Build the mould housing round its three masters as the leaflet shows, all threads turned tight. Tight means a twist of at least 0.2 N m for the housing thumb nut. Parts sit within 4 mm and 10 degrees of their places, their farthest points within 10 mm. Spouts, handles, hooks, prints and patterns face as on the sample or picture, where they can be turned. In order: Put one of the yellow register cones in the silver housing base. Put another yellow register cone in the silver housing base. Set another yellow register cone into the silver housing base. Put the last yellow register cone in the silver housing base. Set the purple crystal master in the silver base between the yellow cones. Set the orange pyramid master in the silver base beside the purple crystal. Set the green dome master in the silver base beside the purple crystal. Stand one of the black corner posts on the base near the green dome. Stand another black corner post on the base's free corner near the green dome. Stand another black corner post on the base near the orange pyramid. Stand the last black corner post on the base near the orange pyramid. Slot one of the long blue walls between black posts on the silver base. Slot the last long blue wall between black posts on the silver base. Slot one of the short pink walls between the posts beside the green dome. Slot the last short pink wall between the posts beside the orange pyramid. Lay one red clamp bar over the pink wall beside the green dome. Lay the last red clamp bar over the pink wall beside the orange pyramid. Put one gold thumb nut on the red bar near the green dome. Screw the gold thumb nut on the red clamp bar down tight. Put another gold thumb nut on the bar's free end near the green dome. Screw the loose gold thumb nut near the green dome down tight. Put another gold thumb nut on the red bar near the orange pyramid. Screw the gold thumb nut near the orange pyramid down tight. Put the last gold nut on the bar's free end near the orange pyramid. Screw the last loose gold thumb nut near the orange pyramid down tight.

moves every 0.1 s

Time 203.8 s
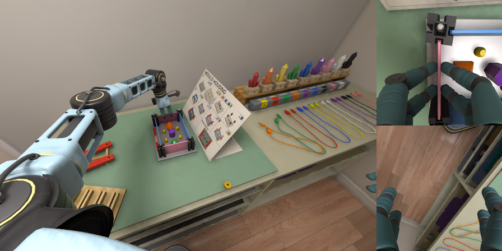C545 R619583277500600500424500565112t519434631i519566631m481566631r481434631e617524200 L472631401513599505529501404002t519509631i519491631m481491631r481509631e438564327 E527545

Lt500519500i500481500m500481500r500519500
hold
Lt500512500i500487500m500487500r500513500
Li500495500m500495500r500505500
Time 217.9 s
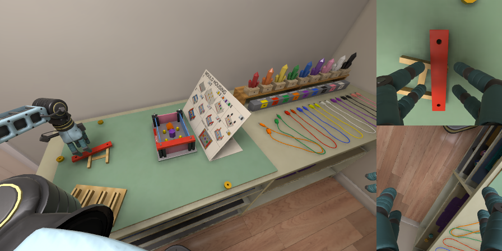C545 R619584277500600500424500565112t519434631i519566631m481566631r481434631e617524201 L385633348500600500446500584038t519527631i519473631m481473631r481527631e383557274 E527545

L500506499i500501500m500501500
L500512499t500496499i500508498m500508498r500493498
L500517499t500500501i500501500m500501500r500499500
L501518499t500494499i500510498m500510498r500490498
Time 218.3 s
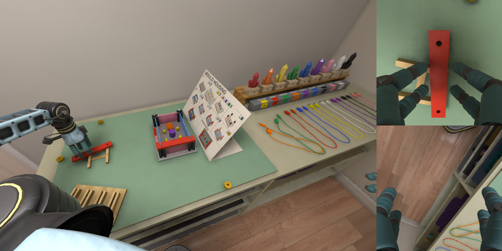C545 R619583277500600500424500565112t519434631i519566631m481566631r481434631e617524201 L385637348500600500446500584032t519525630i519477630m481477630r481524630e383557275 E527545

L501516499t500500501i500498501m500498501r500501501
L500513499500500500500r500502501
L500509499i500495501m500495501
L500506499
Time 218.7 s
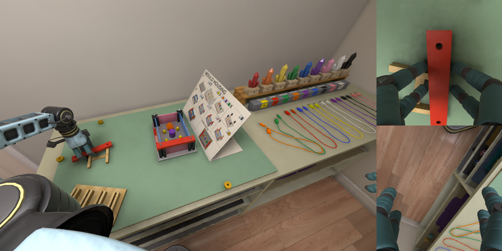C545 R619583277500600500424500565112t519434631i519566631m481566631r481434631e617524201 L385643348500600500446500584033t519525631i519475631m481475631r481524631e384557277 E527545

hold
hold
hold
Lt500494500i500505500m500505500r500495500
hold
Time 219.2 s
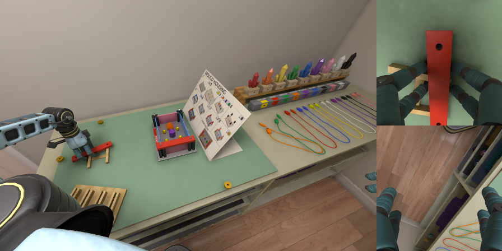C545 R619583277500600500424500565112t519434631i519566631m481566631r481434631e617524201 L385643348500600500446500584032t519524631i519475631m481475631r481524631e384557278 E527545

Lt500494500i500505500m500505500
Lt500499500i500505500m500505500r500495500
Lt500492497i500511497m500512497r500489497
Lt500484494i500523491m500523491r500478491
Lt500478490i500530485m500530485r500470485
Lt500480491i500529486r500472486
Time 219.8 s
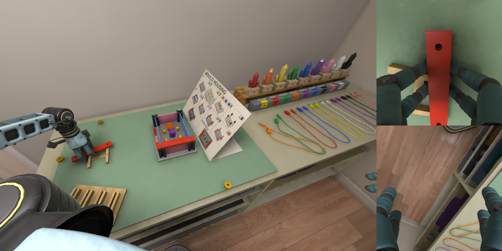C545 R619583277500600500424500565112t519434631i519566631m481566631r481434631e618524201 L385643348500600500446500584023t519518631i519480631m481480631r481519631e384557278 E527545

Lm500528486r500473487
Li500530485m500530485r500472486
Lt500480491
hold
L500497499
L501487499500501500500
L504474501
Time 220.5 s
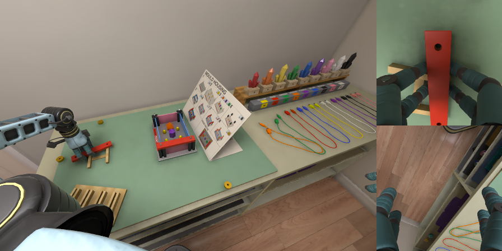C545 R619583277500600500424500565112t519434631i519566631m481566631r481434631e618524201 L385643348500600500446500584022t519518630i519480631m481480631r481519630e384557277 E527545

L513461506500503500500e499501497
L523454512500504500500
L534456519500504500500
L541461524500504500500
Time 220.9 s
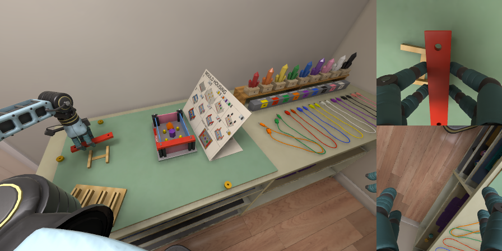C545 R619583277500600500424500565112t519434631i519566631m481566631r481434631e618524201 L392627352500600500449500586022t519518630i519480631m481480631r481519630e384556277 E527545

L547469528500505500500
L549475529500505500500
L551480530500505500500
L552483530500504500500
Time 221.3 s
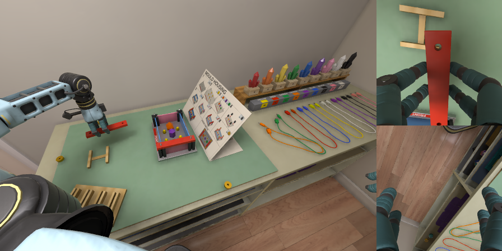C545 R619583277500600500424500565112t519434631i519566631m481566631r481434631e617524200 L409618362499600500455500589022t519518630i519480631m481480631r481519630e388555289 E527545

L553486531500504499500i500531484m500531484r500471486
L553489531500505499500
L553491531501505499500
L553493531501505500500
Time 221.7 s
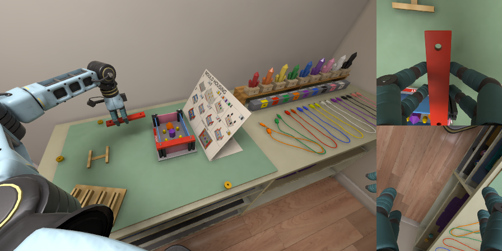C545 R619583277500600500424500565112t519434631i519566631m481566631r481434631e617524200 L428614374500600499460501592022t519518630i519480631m481480631r481519630e397555304 E527545

Re500500501 L553496531501504500500e540495538
L554498531501504500500
L553499531501505500500
L553501531501505500500
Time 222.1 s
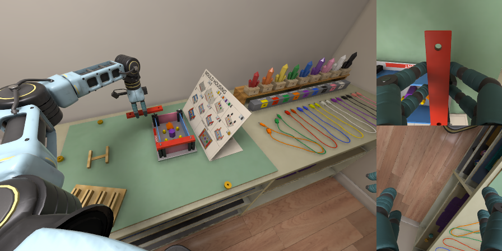C545 R619583277500600500424500565112t519434631i519566631m481566631r481434631e617524200 L447613386500600499465501594022t519518630i519480631m481480631r481519630e413553317 E527545

L552506531501505500500
L550510529501504500500
L540514523501504500500
L528515516
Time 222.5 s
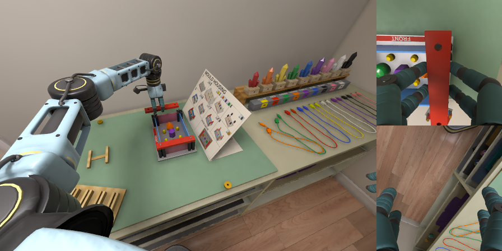C545 R619583277500600500424500565112t519434631i519566631m481566631r481434631e617524200 L463616395499600499469501595022t519518630i519480631m481480631r481519630e434555326 E527545

L514511508
L505505502
L500501499
L498499499501501499500t499481492
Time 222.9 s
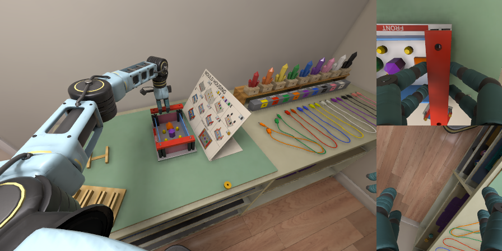C545 R619583277500600500424500565112t519434631i519566631m481566631r481434631e617524200 L468620399499600499471500596022t519518630i519480631m481480631r481519630e440557328 E527545

L499499499
hold
hold
L498501499500500499500
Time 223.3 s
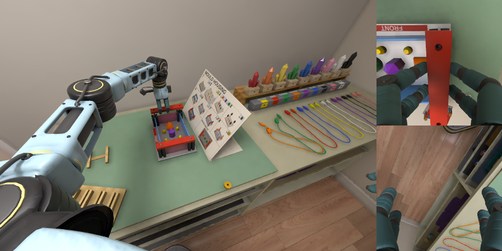C545 R619583277500600500424500565112t519434631i519566631m481566631r481434631e617524200 L468620399500600500472500596022t518518630i519480631m481480631r481519630e440557328 E527545

L497503499499500499500
L497505500499500499500
L498506499499500499500
L499506499
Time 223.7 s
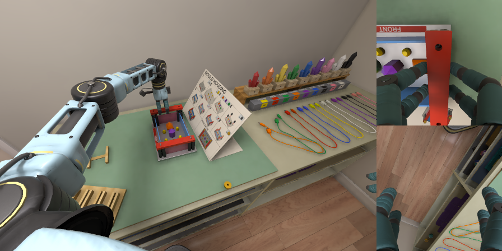C545 R619583277500600500424500565112t519434631i519566631m481566631r481434631e617524200 L467622399501600498472502596022t518518630i519480631m481480631r481519630e441558328 E527545

L499505498
hold
hold
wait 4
L499499498
